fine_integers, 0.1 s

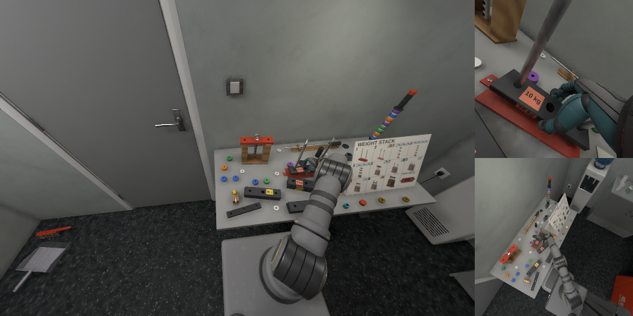R 540 -324 40, 2 15 -99, 100 -8 1, 46, tips 12 12 104, 18 69 105, 4 72 105. Base. Camera 18 148 790, 66 -8 -75, -12 -99 0
53952,-32359,3957,-22345,-20627,-1733,4593,1222,1198,10446,1816,6907,10533,353,7195,10495,0,0,0

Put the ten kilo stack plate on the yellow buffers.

53751,-32454,5205,-22354,-20616,-1744,4821,1222,1098,10446,1816,7107,10533,353,7336,10490,3,-4,-1
